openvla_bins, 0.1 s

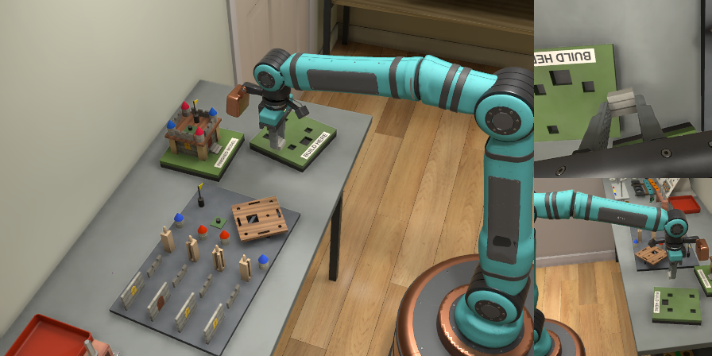R 28 -104 1671, 4 71 71, -44 65 -62, 32. Camera 1214, -4 -70 -71

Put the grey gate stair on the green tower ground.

141 121 139 128 133 133 2
